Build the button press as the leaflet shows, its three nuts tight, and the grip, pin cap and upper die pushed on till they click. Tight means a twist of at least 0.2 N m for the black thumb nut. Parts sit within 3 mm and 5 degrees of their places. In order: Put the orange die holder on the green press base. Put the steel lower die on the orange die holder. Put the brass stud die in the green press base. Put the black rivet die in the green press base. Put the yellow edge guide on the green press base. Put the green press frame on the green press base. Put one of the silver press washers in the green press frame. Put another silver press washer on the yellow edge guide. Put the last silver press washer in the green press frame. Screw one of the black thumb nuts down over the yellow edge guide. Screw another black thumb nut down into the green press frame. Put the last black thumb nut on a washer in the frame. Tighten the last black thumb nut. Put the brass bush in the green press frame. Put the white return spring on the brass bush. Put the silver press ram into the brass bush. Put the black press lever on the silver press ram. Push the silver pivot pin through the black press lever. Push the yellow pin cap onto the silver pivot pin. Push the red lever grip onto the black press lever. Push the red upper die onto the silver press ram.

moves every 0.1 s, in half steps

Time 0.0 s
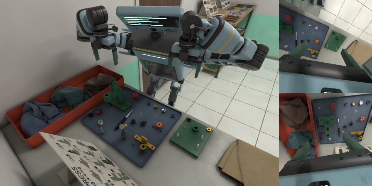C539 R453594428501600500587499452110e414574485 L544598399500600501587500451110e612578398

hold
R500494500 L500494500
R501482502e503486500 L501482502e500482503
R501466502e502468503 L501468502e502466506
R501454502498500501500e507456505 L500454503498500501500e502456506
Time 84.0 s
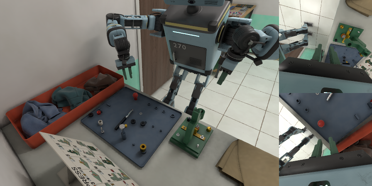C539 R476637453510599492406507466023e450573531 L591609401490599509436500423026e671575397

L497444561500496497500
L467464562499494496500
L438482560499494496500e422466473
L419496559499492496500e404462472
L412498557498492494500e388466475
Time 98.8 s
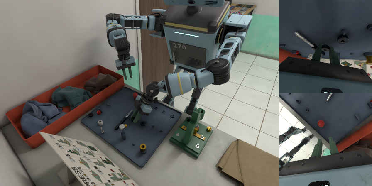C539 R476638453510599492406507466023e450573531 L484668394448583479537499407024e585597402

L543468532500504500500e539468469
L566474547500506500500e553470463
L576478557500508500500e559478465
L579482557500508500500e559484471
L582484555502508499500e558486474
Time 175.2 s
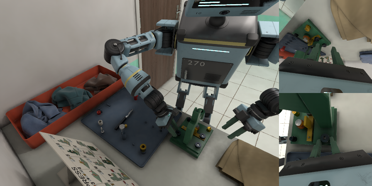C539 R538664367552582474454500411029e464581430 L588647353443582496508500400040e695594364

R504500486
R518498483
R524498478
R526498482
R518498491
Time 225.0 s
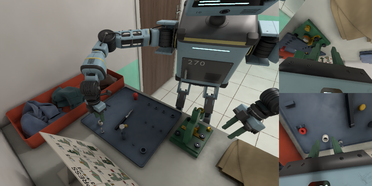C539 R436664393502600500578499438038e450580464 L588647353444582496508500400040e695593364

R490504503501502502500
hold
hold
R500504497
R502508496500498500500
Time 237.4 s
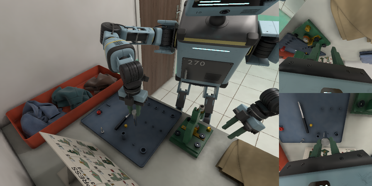C539 R491627369500600500591500459027e461563440 L588647353444582496508500400040e695593364

R600462507500490500500e523470474
R599462508502490499500e528468470
R599462508500492500500
R600464507500492500500
R600462507500490500500
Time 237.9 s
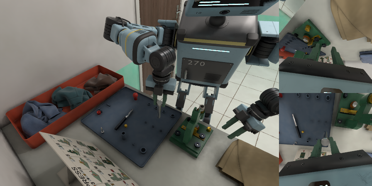C539 R519617372500600500595500467027e469555432 L588647353444582496508500400040e695593364

R600462507500490500500
R600462507500490500500e550468460
R600462507502490499500e554466462
R599462508500490497500e558468464
R599462508499490498500e562468466
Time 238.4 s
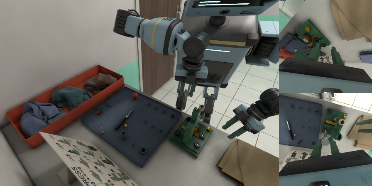C539 R547607374500600500597500477027e483546421 L588647353444582496508500400040e695593364

R595464506500492500500e563472467
R586474505500492500500e562480469
R571486505500494500500e549484479
R541496503500496500500e530494486
R517504502e512500493
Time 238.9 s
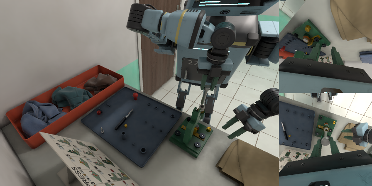C539 R565602376499600500598501482027e498541414 L588647353444582496508500400040e695593364

R504506499
hold
R500500500
hold
hold
R501500502499500498500
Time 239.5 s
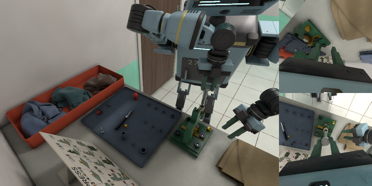C539 R565603376500600500598500482027e498541414 L588647353444582496508500400040e695593364

R503504500500500497500
R500508500
R500510500
R500508500
R500510500
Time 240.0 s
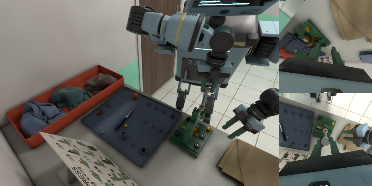C539 R565605376501600500598499482027e498543413 L588647353444582496508500400040e695593364

R500510500
R500510500
R500510500
R500510500
R500510500
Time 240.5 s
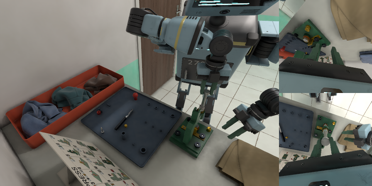C539 R565608376501600500598499482027e498544412 L588647353444582496508500400040e695593364

R500510500
R500510500
R500510500
R500510500
R500510500
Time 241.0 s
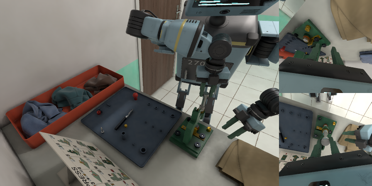C539 R565611376501600500598499482027e497545412 L588647353444582496508500400040e695593364

R500510500
R500510500
R500510500
R498508501
R498510501
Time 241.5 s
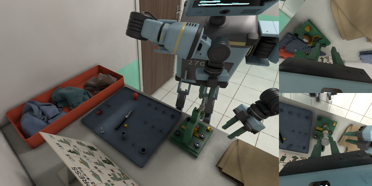C539 R565614376501600500598499482027e497547411 L588647353444582496508500400040e695593364

R500510500
R500510500
R500510500
R500510500
R500508500
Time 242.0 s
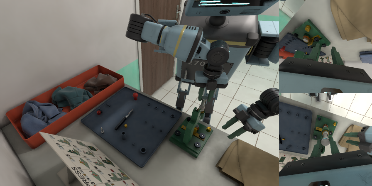C539 R565617376501600500598499482027e497548410 L588647353444582496508500400040e695593364

R500510500
R500510500
R500510500e504498499
R500510500
R500508500
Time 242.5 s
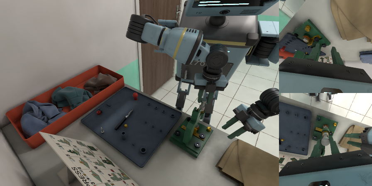C539 R565620376501600500598499482027e497549410 L588647353444582496508500400040e695593364

R500510500
R500510500
R500510500
R500510500
R500510500
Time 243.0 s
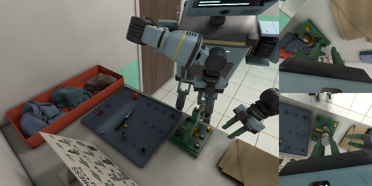C539 R565623376501600500598499482027e497551409 L588647353444582496508500400040e695593364

R500510500
R500510500
R500510500
R500510500
R500510500
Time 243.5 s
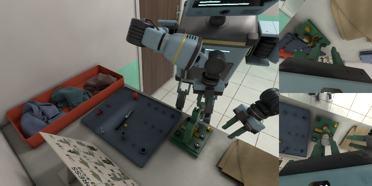C539 R565626376501600500598499482027e497552408 L588647353444582496508500400040e695593364

R500508500
hold
R500500500
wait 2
R500500500500500500515
R500500500500500500513
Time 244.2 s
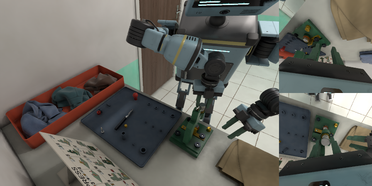C539 R565627376501600500598499482039e497553408 L588647353444582496508500400040e695593364

hold
hold
R500496500
R500486500
R496476501500502500500
R490468503
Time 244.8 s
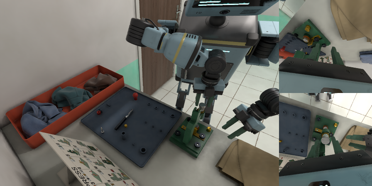C539 R565624376501600500598499482040e497552409 L588647353443582496508500400040e695593364

R469476507500504500500e476484522
R442494511500506500500e454494532
R418514516500508500486e436506541
R401526520500510500500e426512551
R397530521500512500500
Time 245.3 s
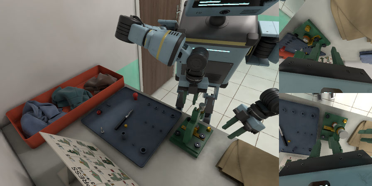C539 R547624379501600500597499475026e483551419 L588647353443582496508500400040e695593364

R400534519501512502500
R403540519501510502500
R403542519500510500500e444530558
R404544521500510500500e449526561
R405544519500512500500
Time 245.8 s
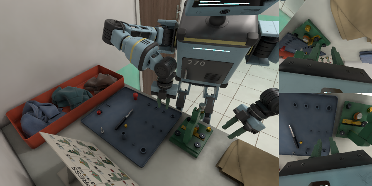C539 R520635384501600500594499465026e465559435 L588647353443582496508500400040e695593364

R405544519501512502500
R404544518501510502500
R404548518500510500500e469530558
R404552518500510500500
R407554518498510501500
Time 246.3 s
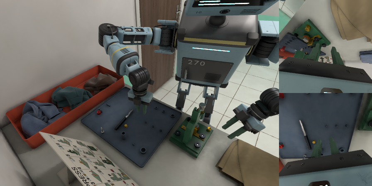C539 R493648389501600500590499456026e455569452 L588647353443582496508500400040e695593364

R410556518498510501500
R414554517501510502500e485540542
R416554516501510502500
R429546513500508500500
R453530509500506500500
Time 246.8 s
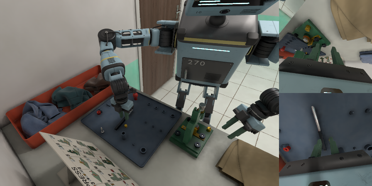C539 R470663393501600500585499448026e451578462 L588647353444582496508500400040e695593364

R474516506
hold
R497500500
hold
hold
R502504499
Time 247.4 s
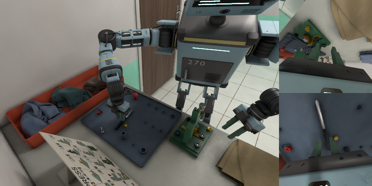C539 R466665394501600500585500447026e451579463 L588647353444582496508500400040e695593364

R503508498498498501500
R503516498
R502524499498498501500
R499526498
R499524498
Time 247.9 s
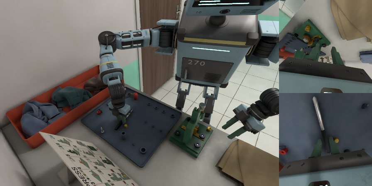C539 R467671393500600499585500448026e451581461 L588647353444582496508500400040e695593364

R500518500
R502510499
R502504499
hold
hold
R498500501500500500474
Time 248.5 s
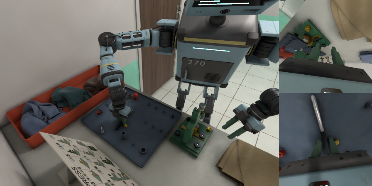C539 R467673393500600499585500448026e451582460 L588647353444582496508500400040e695593364

hold
R500500500
hold
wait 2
R500492500
R503482500
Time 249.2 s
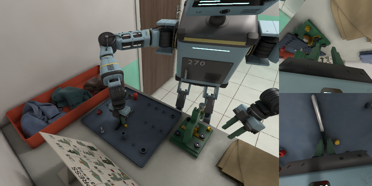C539 R467672393500600499585500448011e451582461 L588647353444582496508500400040e695593364

R509466498
R520454497
R541444490500502500500e502474493
R564438484500504500500
R576438483
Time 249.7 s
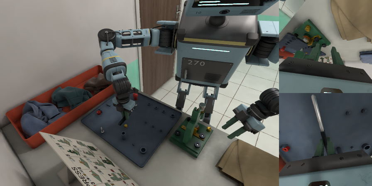C539 R476660391500600499585500447011e451577460 L588647353444582496508500400040e695593364

R582442484502504499500
R583442482
R582444484500504500500e517468453
R583446482500504500500e523464451
R587448481499504498500e526464449
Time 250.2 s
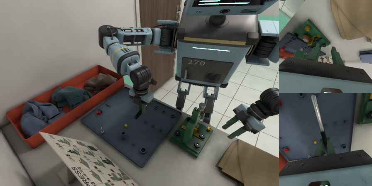C539 R498644387500600499583500444011e456569448 L588647353443582496508500400040e695593364

R590450482502504499500e532466441
R591446479500504500500e538464439
R592450480500504500500e541464442
R590454482502504499500e545464444
R589452480499504498500
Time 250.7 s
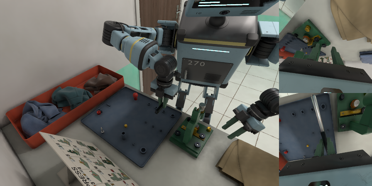C539 R524630382500600500580500440011e467559432 L588647353444582496508500400040e695593364

R589454480499504498500
R590458482500504500500
R592460480500504500500e567470446
R596464479500504500500e571468451
R596466479499504498500e573474454
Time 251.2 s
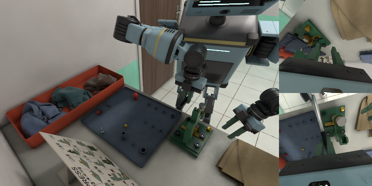C539 R549619377500600500578500437011e485550417 L588647353444582496508500400040e695593364

R582476484e564486462
R561486487502502499500e550490473
R535500493e532498482
R515504496
R504504499
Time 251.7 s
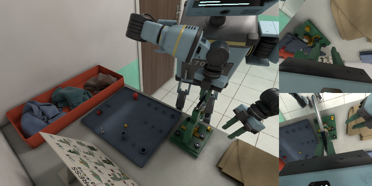C539 R564616374500600500577500436011e497548410 L588647353444582496508500400040e695593364

R500502500
hold
hold
hold
R498500501500502500500
R497502500500504500500
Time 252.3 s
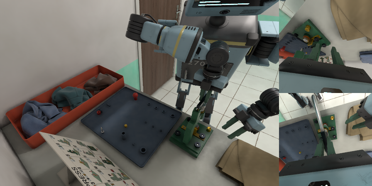C539 R564617374500600500576500435011e497549410 L588647353444582496508500400040e695593364

R497504500
R500506500
R500506500
R500504500
R498502501
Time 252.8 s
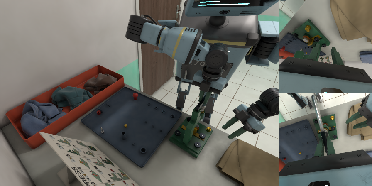C539 R564618374500600500576500434011e497549410 L588647353444582496508500400040e695593364

hold
R500502500
hold
R502500499
R502500499
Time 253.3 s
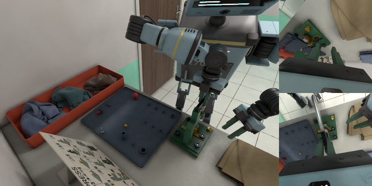C539 R564619374500600500576500434011e497550410 L588647353444582496508500400040e695593364

hold
hold
R498500501
R498502504
R498502501
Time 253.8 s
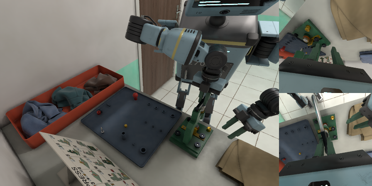C539 R564619374501600500576500435011e496550410 L588647353444582496508500400040e695593364

R500502500
R502504499
R500506500
R500508500
R500508500
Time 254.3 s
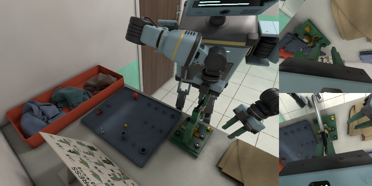C539 R564621374500600500576500434011e497551409 L588647353444582496508500400040e695593364

R500508500
R500510500
R499510498
R498510497
hold
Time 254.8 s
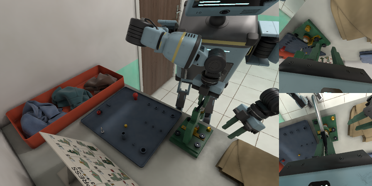C539 R564623375500600500576500435011e497552409 L588647353443582496508500400040e695593364

R500498500
R499498498
hold
hold
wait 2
R499500498500500500514
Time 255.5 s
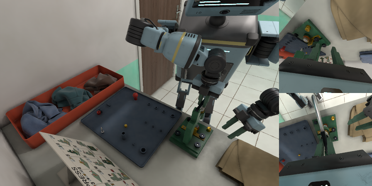C539 R564623375501600501576500435011e497552409 L588647353443582496508500400040e695593364

R498500497499500498513
hold
R500500500500500500500
hold
R500494500
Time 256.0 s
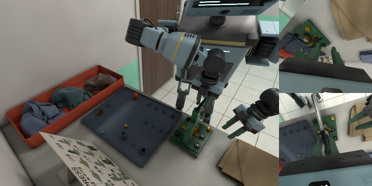C539 R564623374501600500576499434024e496552409 L588647353444582496508500400040e695593364

R500484500
R493472501
R483464501500502500500
R458472502500504500500
R431486504500504500503
